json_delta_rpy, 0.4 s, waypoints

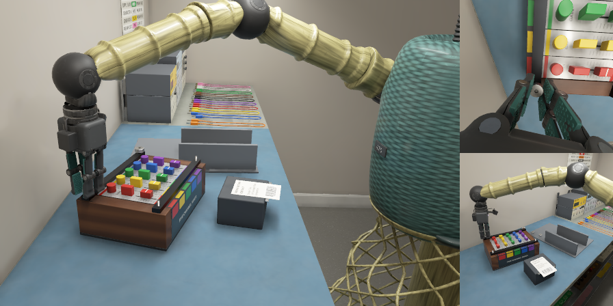R 915 142 125, 1 0 -100, -84 55 0, 20. Base. Camera 708 902 511, -11 -92 -38, -99 10 4

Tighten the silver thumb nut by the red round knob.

{"arm": {"position": {"x": 0.3, "y": 0.0, "z": 0.3}, "rotation": {"roll": 0.0, "pitch": -0.1, "yaw": 43.9}, "grip": 0.31}}
